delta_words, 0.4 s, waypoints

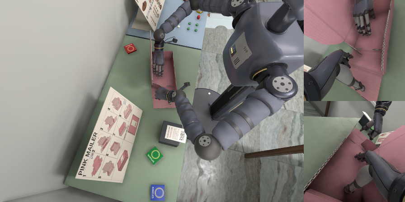R 66 959 653, -2 100 -3, 4 -3 -100, 96, tips 16 -12 122, 22 106 124, 4 108 125, -13 107 122, -28 104 103. L 77 945 421, 0 100 0, 73 0 -68, 71, tips 15 12 123, 15 -104 124, 6 -43 74, -10 -40 66, -21 -39 59. Base. Camera 973, 1 92 39, 100 -1 0

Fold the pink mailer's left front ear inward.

R right 3 down 15 away 5 tipaway 2 tipright 1 close 7t499506501i500500500m502481503r500500500l500501499 L right 25 away 58 ccw 4t500500500i500499500m500500499r500500500l500500500 B500500500
